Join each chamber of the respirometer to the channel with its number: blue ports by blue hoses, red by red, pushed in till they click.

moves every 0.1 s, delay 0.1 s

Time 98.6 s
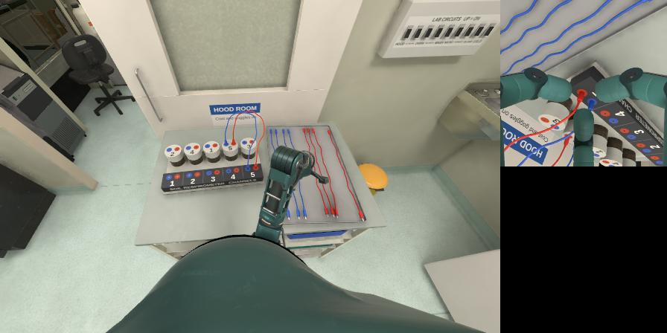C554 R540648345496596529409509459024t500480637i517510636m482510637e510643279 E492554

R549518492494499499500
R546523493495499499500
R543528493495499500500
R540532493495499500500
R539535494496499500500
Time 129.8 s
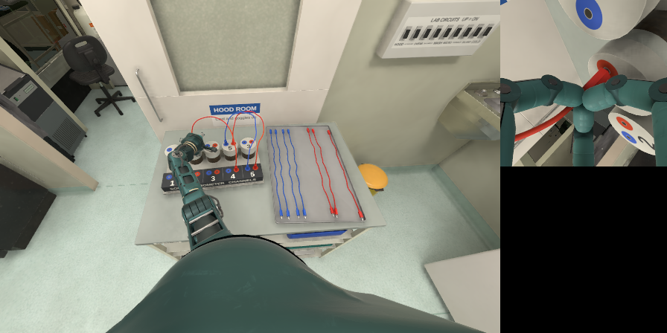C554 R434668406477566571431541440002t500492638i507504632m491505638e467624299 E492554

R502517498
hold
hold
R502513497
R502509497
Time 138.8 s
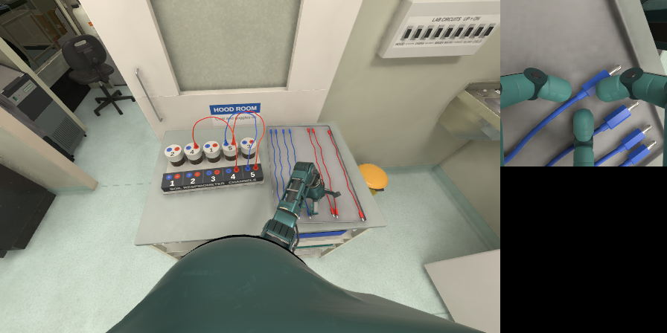C554 R565697332502593463416481449025t500479636i518510636m482510636e519637286 E492554

R500503500
hold
hold
R500504500t500505500i496498501m504498500
R500505500
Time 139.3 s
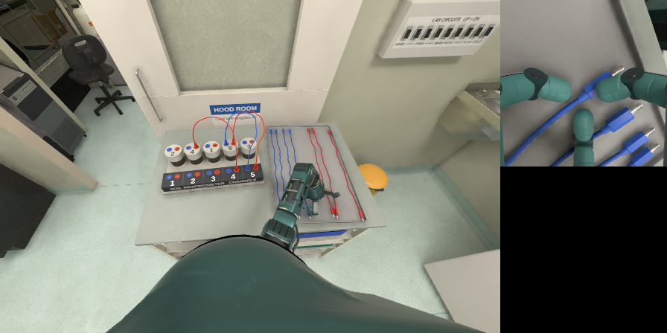C554 R565698332502593463416481449024t500480636i518510636m483510636e520637286 E492554

R500507500t500505500m504498500
R500508500t500504500m504498500
R500509501t500504500m504498500
R500509501t500504500i499500502m504498500
R500509501t500504500i501501502m504498500
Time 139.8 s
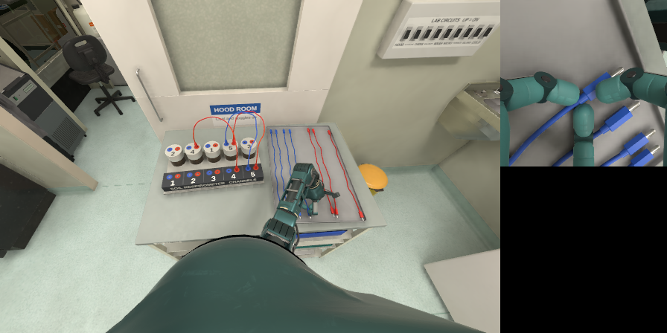C554 R566698332502593463416482449015t500487636i518510635m488507636e520637287 E492554

Rt500504500m504498500
Rt500499500i502501502m500500501
Rt500502498i497498500m503498498
Ri496498500m504498497
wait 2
R500507500
R500504500
R500499500
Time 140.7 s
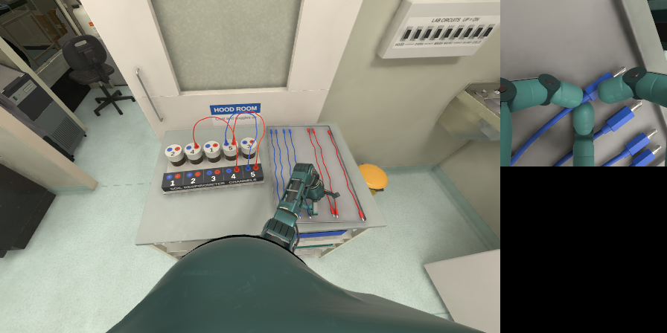C554 R566698332502593463416481449012t500490636i519511633m490506635e520637287 E492554

R500494500
R500489500
R500484500t500503498i498499499m504497497
R499481499i499499500m504498498
R500480499t500503499
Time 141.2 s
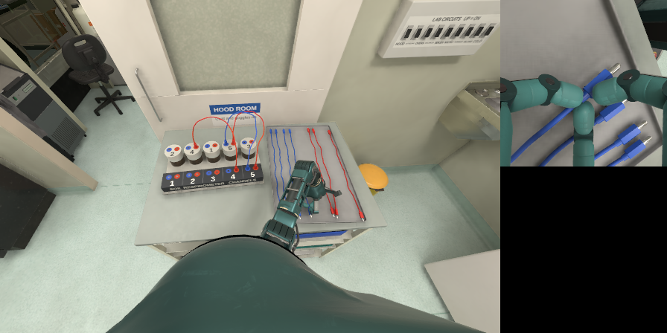C554 R565693332502593463416481449009t500490635i515509634m491505635e519637285 E492554

R500482500
R500489501
Rt500503498m505497497
hold
R500500499
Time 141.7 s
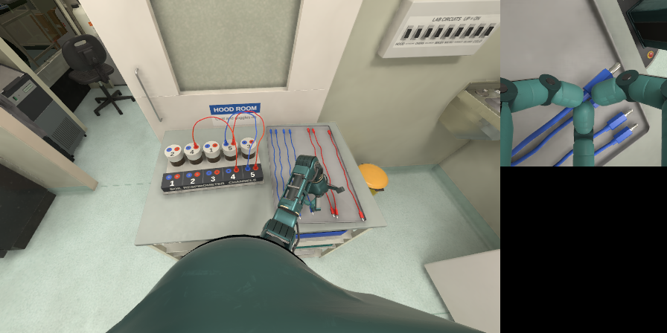C554 R565687332502593463416481449008t500490636i514508634m491505636e519637286 E492554

hold
R500498500500500499500
R500488503502501497500
R499475506504502496500
R498461508506503494500
R498451510507504491500
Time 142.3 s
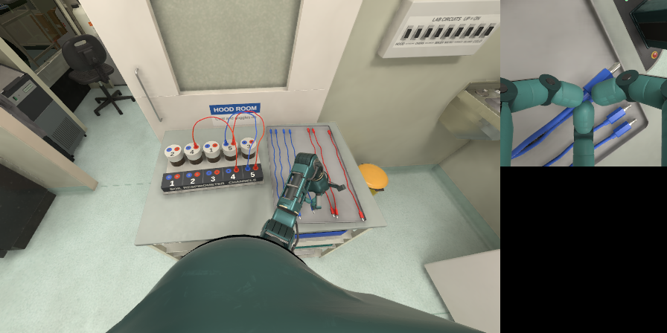C554 R565679333505594467414487450008t500490636i514508634m491505636e518637286 E492554

R498447511508505490500t500504498i499499500
R498447511509505491500t500505497i497499499m506496496
R498448511509504491500t500506497i497498498m507496495
R497447512510504491500t500507496i496498498m509495494
R496448512510504491500t500508495i496498498m510494493
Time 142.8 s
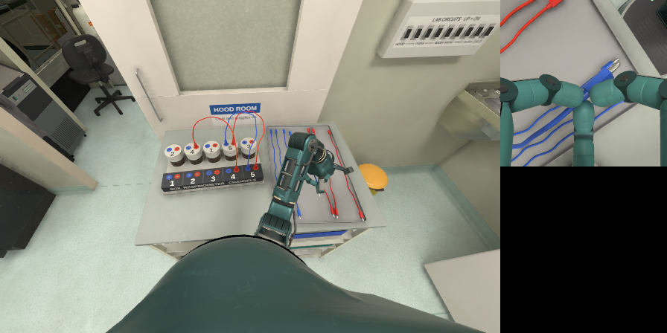C554 R565654339519596480410509457006t500491636i513507633m491505636e517635291 E492554

R496447512510504491500i496497498m511494492
R494448511509504491500t500509494m511493491
R492449512510504491500
R490449513510504491500i498499499m512493491
R489449513511504491500
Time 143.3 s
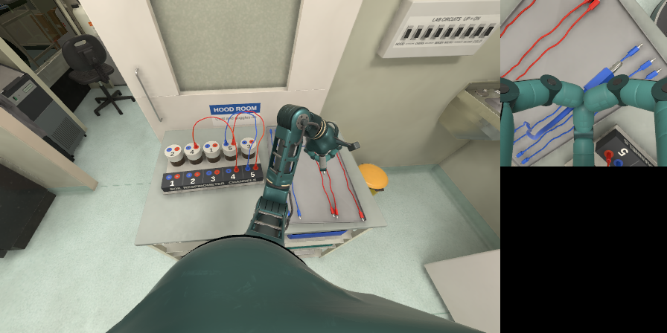C554 R562625346534594497411532467002t500491637i508505631m491505637e515627301 E492554

R487449512511503491500
R485450510511503491500
R479452505512504491500
R473456497513505491500
R466466486512505491500
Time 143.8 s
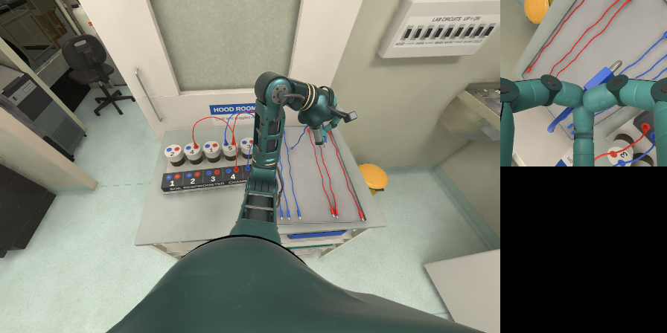C554 R553595352552584515417554485002t500491637i508504631m492505637e504616314 E492554

R460476476512504491500
R458485469511504492500
R457491466510504494500
R457496465509504495500
R458498465508503495500
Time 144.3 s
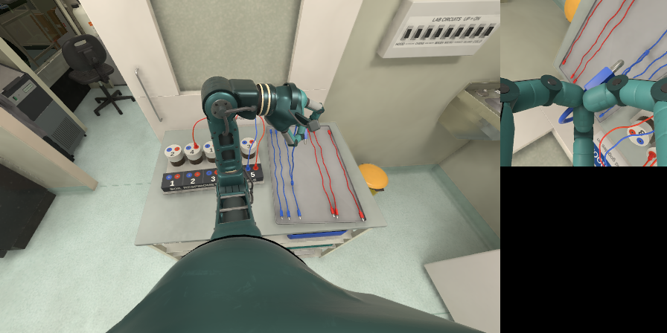C554 R534585340563572527424565502002t500491637i508505631m492505637e487619310 E492554

R458499466508503495500
R457501466508502495500
R457503466508502495500
R456505467508501495500
R456508468509501495500
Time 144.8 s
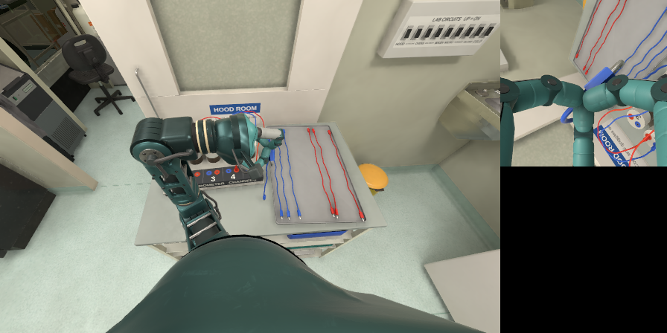C554 R511584321571561536431571517002t500491637i508505631m492505637e465626294 E492554

R457513470509500496500
R458520474508500496500
R459528478508499495500
R463536485508498495500
R470542494507496497500
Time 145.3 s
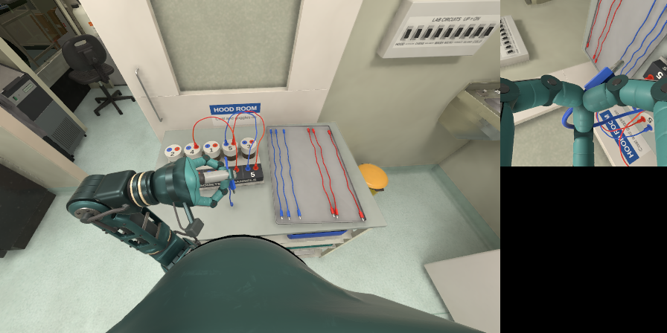C554 R488592306576547545438573529002t500491637i508505631m492505637e459636270 E492554

R484544511504493499500
R497544526501490500500
R503543534500488501500
R503543535500488502500
R502543534501491503500
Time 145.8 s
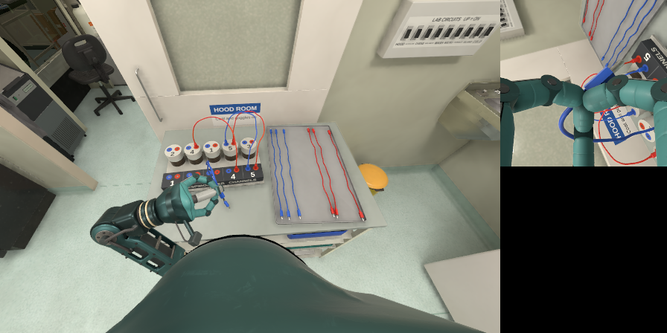C554 R480615314570540559436573525002t500491637i508505631m492505637e474645259 E492554

R501541535501493504500
R499539537502495506500
R497537540503496507500
R495534543503497508500
R493530545503498508500
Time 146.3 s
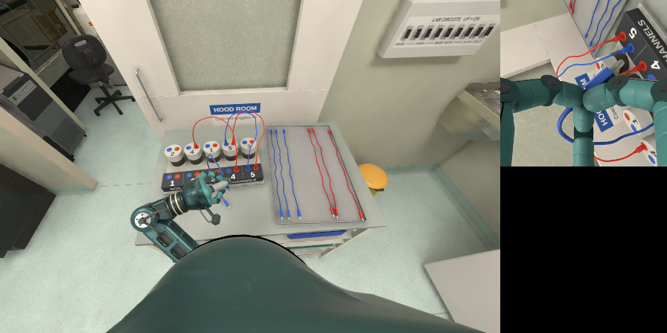C554 R480636334559543568428567520002t500491637i508505631m492505637e481647259 E492554

R491527546503498508500
R490527547503497508500
R491528547503497509500
R493530546503497509500
R496533543503497509500
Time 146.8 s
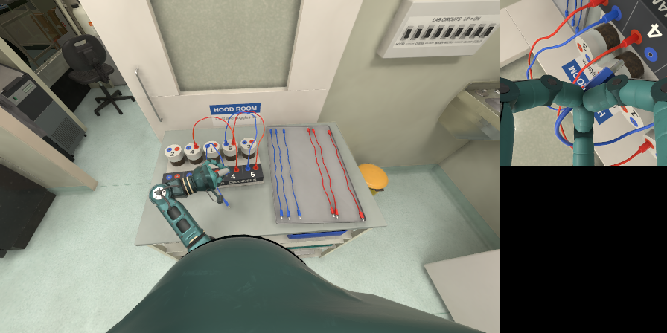C554 R476652358550546573419554522002t500491637i508505631m492505637e476643271 E492554

R500535539502498509500
R502531530502498508500
R502523521501498506500
R501512511
R500503504500499502500
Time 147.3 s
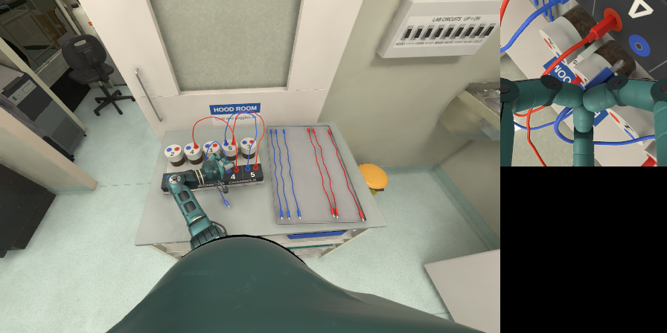C554 R475669376542549576412542521002t500491637i508505631m492505637e473638282 E492554

Rt500509495i500500501m511494492
R500500499500500500500t500506497i503502502m508496495
Ri503502503m507496496
Rm507496495
Ri501501501
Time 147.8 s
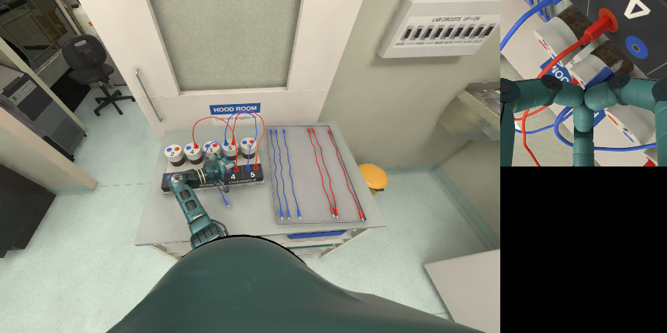C554 R475670377541550577411541521003t500491638i510506633m492505638e473637283 E492554

Rt500507496m508496494
Rt500508495i499499499m509495493
Ri498499498m510494492
R500501500502500500500i499499499m509495493
R500505500506501500500t500506496i501501501m507496495
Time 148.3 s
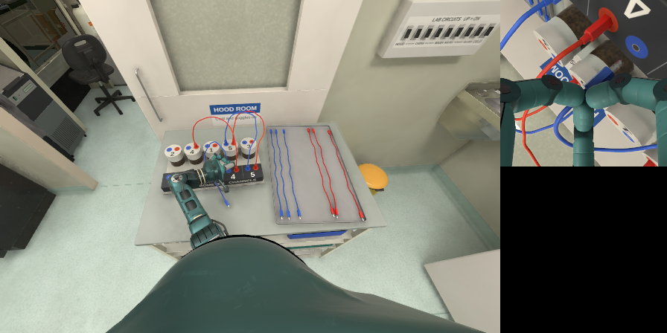C554 R475670377541549577411541521003t500491638i509505632m492505638e473637283 E492554

R500508500508502501500
R500508499509503501500
R500508499508502501500
R500507499
R500506500
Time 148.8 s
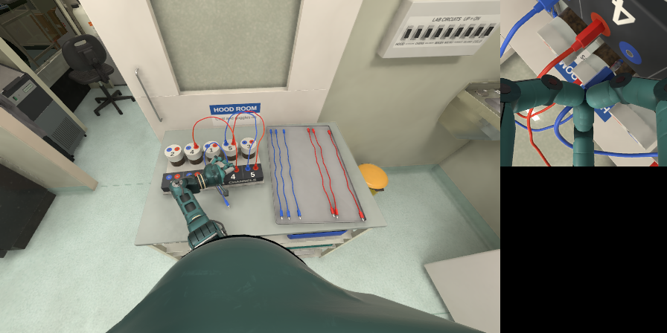C554 R476673377543539582411536529004t500491638i510506633m492505638e471636284 E492554

R500505500
R500505500
R500505500
R500507500t500507495i499500499m509495493
R500509500498500501500t500508495i499500500m510494493
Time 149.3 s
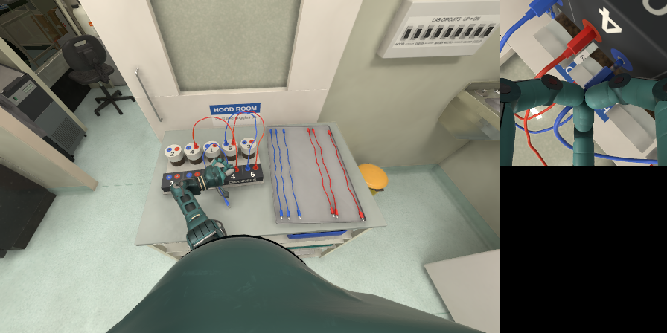C554 R475675377542539582411536529003t500491638i509505633m492505638e470635285 E492554

R501510501495500502500t500509494i499500499m511494492
R501511500491501504500t500510493i499499498m512493490
R501512499488501505500t500511492i498499497m513492489
R501511499486500506500t500512492i497498497m514492489
R501511498486499506500
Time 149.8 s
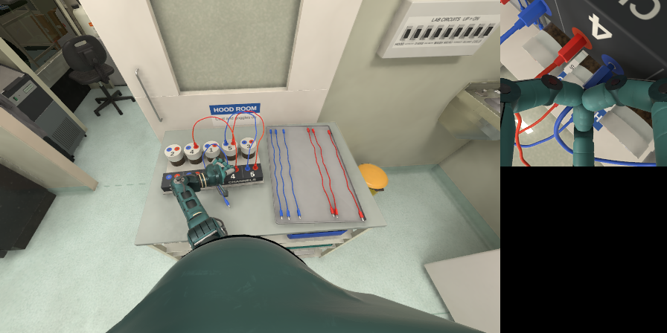C554 R475678378539553575409532525002t500491638i507504632m491505638e472635286 E492554

R502513497487500506500
R502515498488500505500
R502516499490500503500
R502518498493500501500
R501515499
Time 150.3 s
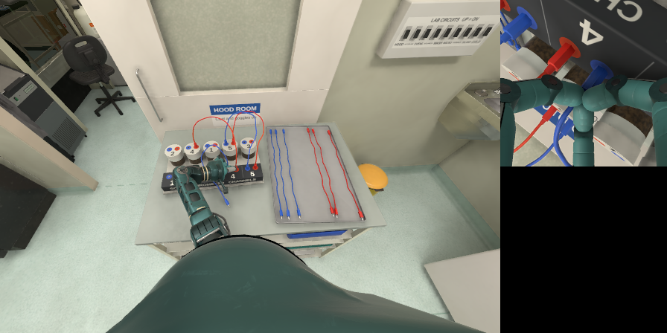C554 R475679378534567566406528520002t500491638i507504632m491505638e472635289 E492554

R501516498496499501500
hold
R500514498
R500510497
R500508497
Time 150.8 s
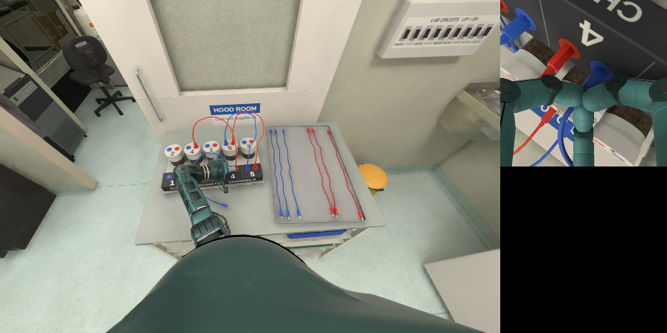C554 R475679378533568565406527519002t500491638i507504632m491505638e473635288 E492554

R500507497
hold
hold
R500504499499500500500t500510492i498499498m513492489
R500500500500500500500t500503495i502501500m506496493
R499499500t500493498i507504503m496502497
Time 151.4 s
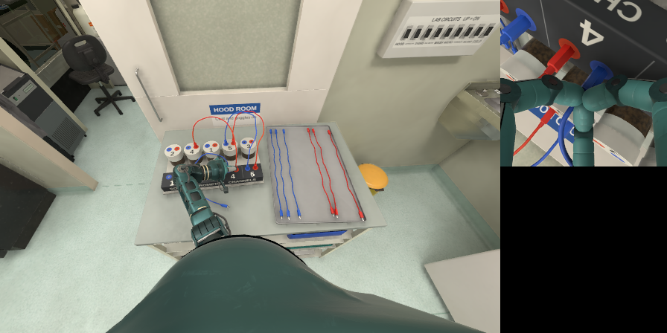C554 R475679377533569564406527519002t500491638i507504632m491505638e473635287 E492554

R498497498t500489498i510506504m492505498
R496487492t500488500m490506499
R494477485t500493501m493504501
R490467479t500498500i502501501
R487460475500499500500
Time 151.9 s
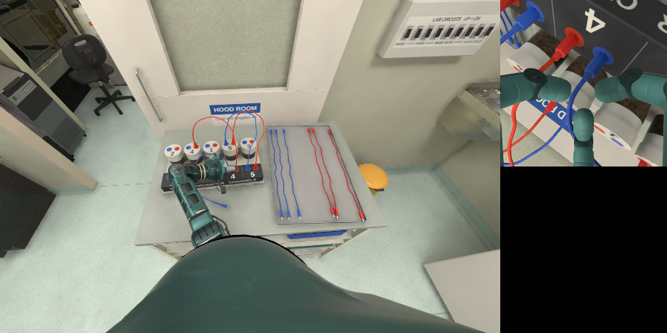C554 R472670371533569565406527519025t500479637i517510636m482510636e473638283 E492554

R487455473500498499500
R488458473499497499500
R491473478494493497500
R495491484490489495500
R498501488488487495500
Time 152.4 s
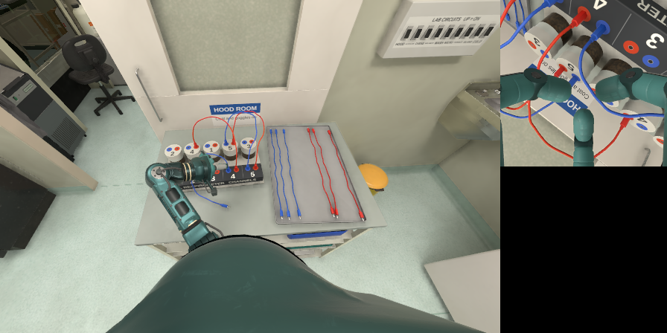C554 R467653359529572563405530509024t500480636i517510636m482510636e473640277 E492554

R498505490488486495500
R498507491488486495500
R498507491488486495500
R498507491488486495500
R499507491488486495500
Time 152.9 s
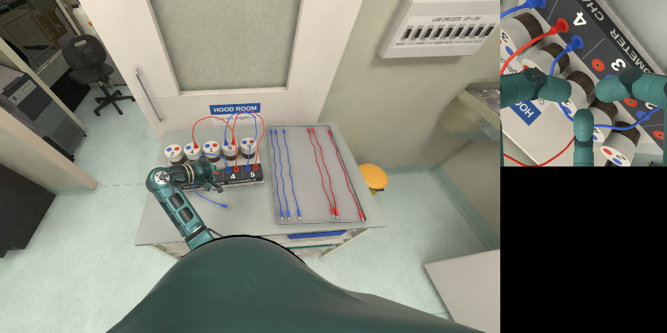C554 R465657353521584550411538473024t500480636i517510636m482510636e476642273 E492554

R499507492489486495500
R499508492489486495500
R498508492488486495500
R498508493488486496500
R498509493488486496500
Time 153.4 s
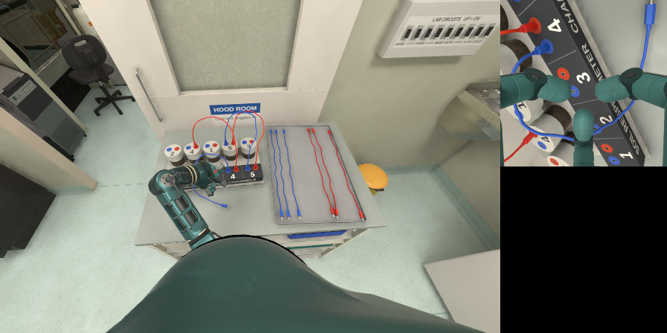C554 R464661348517591537424537446024t500480636i517510636m482510636e478644271 E492554

R499509494489486495500
R499509494489486495500
R499510494489486495500
R499511495489486495500
R499511495489486496500
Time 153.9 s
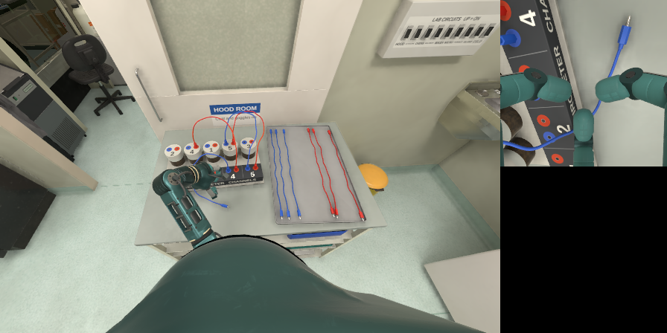C554 R463667344519596520447527419024t500480636i517510636m482510636e479644271 E492554

R498511496489485496500
R498511496489485496500
R499511496489485496500
R499511497489485495500
R499512497489486495500
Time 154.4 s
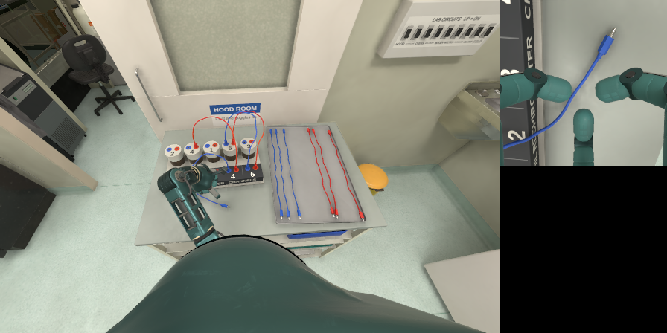C554 R463672342522597507471513405024t500480636i517510636m482510636e480644271 E492554

R499512497489486496500
R499512497489485497500
R499512497489485496500
R499513498490485496500
R499512498490486497500
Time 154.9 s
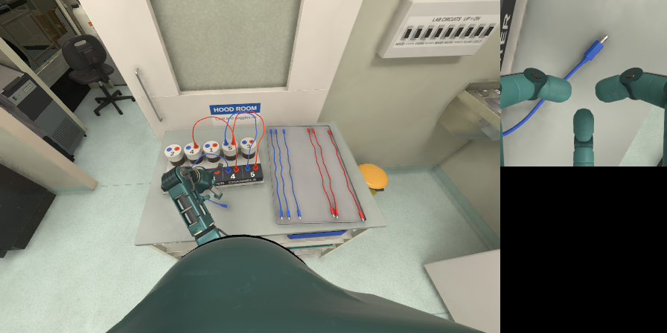C554 R462679340530595494499494400024t500480636i517510636m482510636e480643273 E492554

R499510498492488497500
R499507498494491498500
R499504499
R500501500499499500500
hold
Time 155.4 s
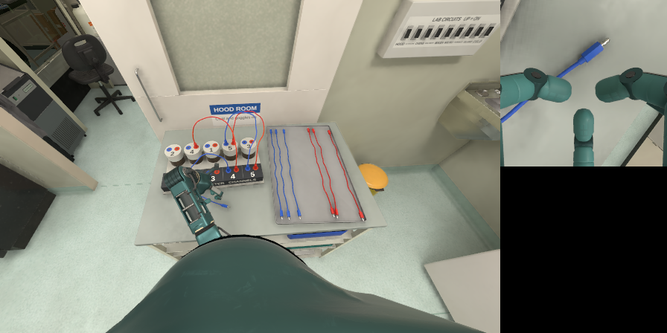C554 R462683339535593488515482403024t500480636i517510636m482510636e479643275 E492554

hold
R506511499500499500500
R512523498500498500500
R515529497499497500500
R514529498
R509526499500498500500
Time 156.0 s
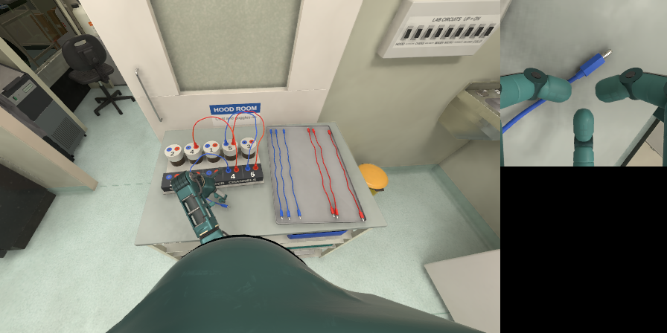C554 R466691338536593489518481403024t500480636i517510636m482510636e482644272 E492554

R503519500
R501510500
hold
R500502499
Ri500500501
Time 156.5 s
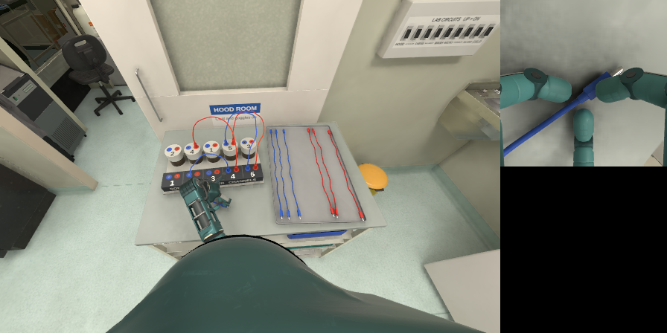C554 R469699339536593489519481404024t500480636i518510636m482510636e484645271 E492554

Rt500503500i498499501m502499500
R500503500t500505500i497498501m504498500
R500505500
R500507500t500504500m504498500
R500508500t500504500i497498501m504498500
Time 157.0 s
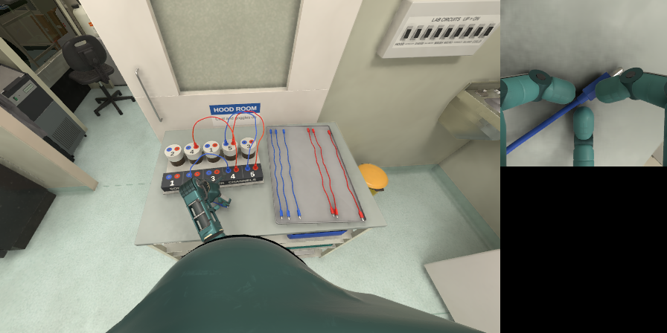C554 R469699339536593490519482404019t500484636i517510635m485509636e484645271 E492554

R499509500m504498501
R499509500t500504500i501501502m504498500
R499509500499500501500t500504501i502501503m499500501
hold
Rt500499500i501501502m500500501
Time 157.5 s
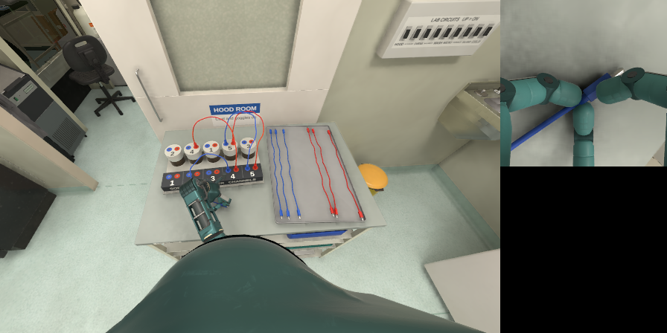C554 R468699339536593490519482404012t500490636i518511634m490506635e484645272 E492554

Rt500501498i497498500m504498498
hold
Rt500502499
hold
hold
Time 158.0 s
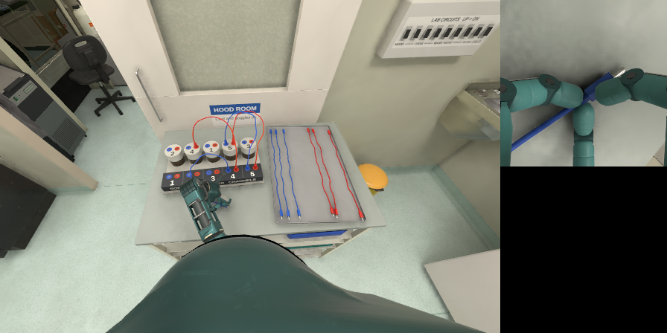C554 R468699339535593489520482404010t500490635i516509632m490506635e484645271 E492554

R501503499
R501499499
R500494500
R500488500m504498498
R500483499
R500481499t500503498i499499500m505497497
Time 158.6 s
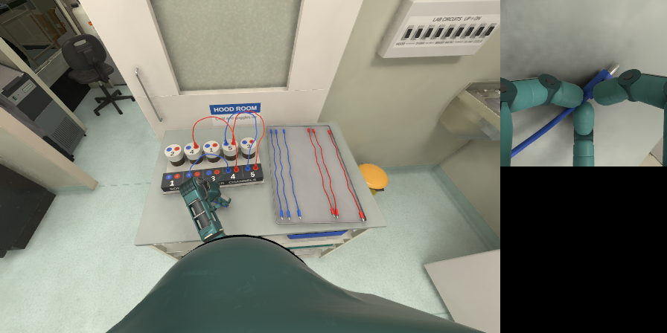C554 R469697338536593489519481404010t500490636i516509634m490506635e484645270 E492554

R500480500501501500500
R500482501501503500500
R500489500
hold
R500500500500500499500
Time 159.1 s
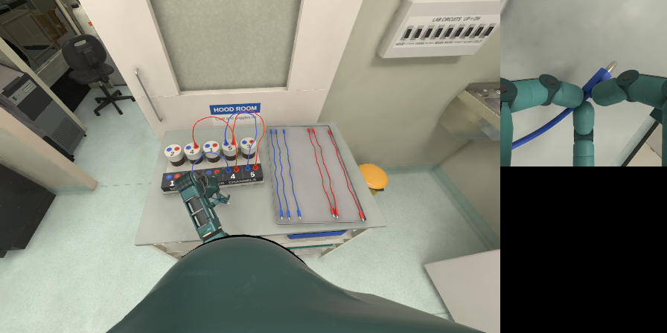C554 R469688338535593489517482403009t500490636i515508634m490505636e484645271 E492554

hold
hold
R496489500502502502500
R491475499505505504500
R486463498508508506500
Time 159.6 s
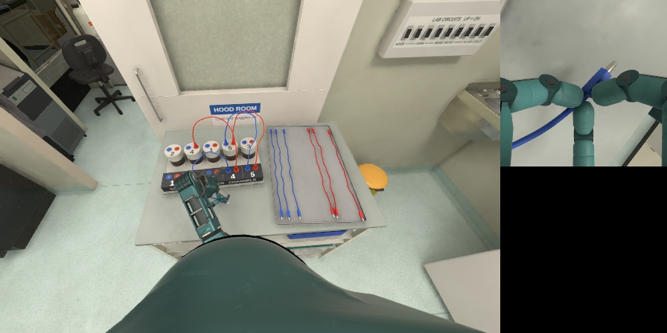C554 R468686338535593490516484403009t500490636i515508634m490505636e483645271 E492554

R482455497510510508500
R481451498511511509500i499499500m505497497
R480451498511511509500t500504497i498499499m506496496
R481451498511510509500t500505497i497498499m507496496
R481451498511510509500t500506496i496498498m508495494
